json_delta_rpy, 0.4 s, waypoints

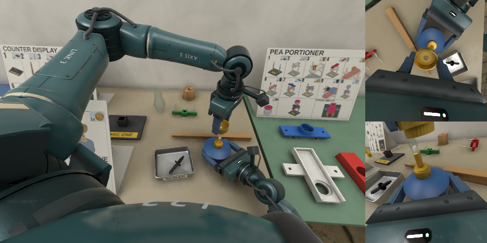R 437 113 34, 40 88 -24, 91 -41 0, 96. L 453 121 144, 0 0 -100, -99 15 0, 53. Base. Head 32 46. Camera 97 43 510, 59 37 -72, 53 -84 0

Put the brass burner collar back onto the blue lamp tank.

{"right": {"position": {"x": -0.2, "y": -0.1, "z": 0.3}, "rotation": {"roll": -0.1, "pitch": 0.1, "yaw": -0.1}, "grip": 0.76}, "left": {"position": {"x": -17.0, "y": -10.9, "z": -0.4}, "rotation": {"roll": -0.1, "pitch": 0.1, "yaw": 3.8}, "grip": 0.40}, "base": {"forward": 0.0, "left": -0.2, "turn_left": 0.0}, "head": {"pan": -0.2, "tilt": -0.1}}
